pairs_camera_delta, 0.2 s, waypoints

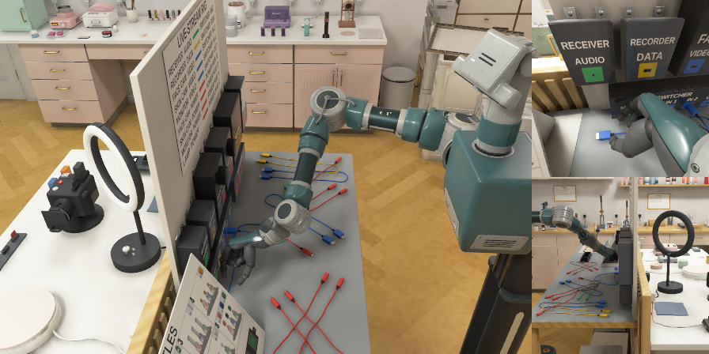R -84 254 1189, -28 96 6, -86 -28 43, 18, tips 15 24 124, 15 71 125, 6 43 74, -10 40 66, -21 39 59. Base. Camera 972, -3 -81 -58

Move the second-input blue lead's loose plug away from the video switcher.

position x=-2 y=+12 z=+3 rotation rx=-0.2 ry=-0.4 rz=-0.4 thumb thumb_x=+0 thumb_y=-1 thumb_z=+1 index index_x=+0 index_y=+0 index_z=+0 middle middle_x=+0 middle_y=+0 middle_z=+0 ring ring_x=+0 ring_y=+0 ring_z=+0 little little_x=+1 little_y=+1 little_z=-1 | base forward=+0 left=+0 turn_left=+0.0
